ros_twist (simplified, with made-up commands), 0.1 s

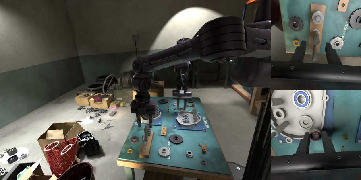R 387 -42 59, 0 0 -100, 100 1 0, 27. L 568 250 123, -1 0 -100, -100 0 1, 44. Base. Camera 439 776 508, 27 -90 -35, -96 -25 -10

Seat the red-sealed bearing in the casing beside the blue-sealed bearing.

right_twist: {linear: {x: -0.078, y: 0.086, z: -0.019}, angular: {x: 0.00, y: 0.00, z: 0.00}}
right_gripper: {position: 0.018}
left_twist: {linear: {x: -0.004, y: 0.005, z: 0.001}, angular: {x: 0.00, y: 0.00, z: 0.00}}
left_gripper: {position: 0.044}
cmd_vel: {linear: {x: 0.000, y: 0.000}, angular: {z: 0.00}}
